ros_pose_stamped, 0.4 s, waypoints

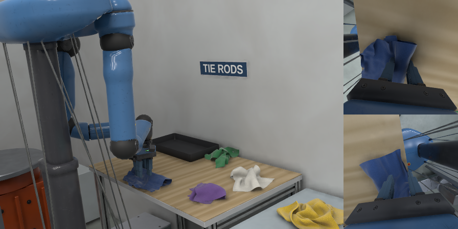R 237 -40 929, -11 0 -99, -99 2 11, 38. L 311 105 877, 0 0 -100, 100 -1 0, 34. Base. Camera -632 -1452 1544, 58 78 -22, 79 -61 -9
right_pose: {position: {x: 0.2375, y: -0.0398, z: 0.9287}, orientation: {x: 0.700, y: -0.712, z: -0.040, w: 0.038}}
right_gripper: {position: 0.0381}
left_pose: {position: {x: 0.3108, y: 0.1046, z: 0.8767}, orientation: {x: 0.710, y: 0.705, z: 0.000, w: 0.002}}
left_gripper: {position: 0.0339}
base: {forward: 0.0000, left: 0.0000, turn_left: 0.000}

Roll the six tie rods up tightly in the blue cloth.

right_pose: {position: {x: 0.2929, y: -0.0316, z: 0.9314}, orientation: {x: 0.703, y: -0.711, z: -0.010, w: 0.009}}
right_gripper: {position: 0.0481}
left_pose: {position: {x: 0.3110, y: 0.1053, z: 0.8745}, orientation: {x: 0.709, y: 0.705, z: 0.001, w: 0.003}}
left_gripper: {position: 0.0295}
base: {forward: 0.0001, left: 0.0000, turn_left: 0.000}
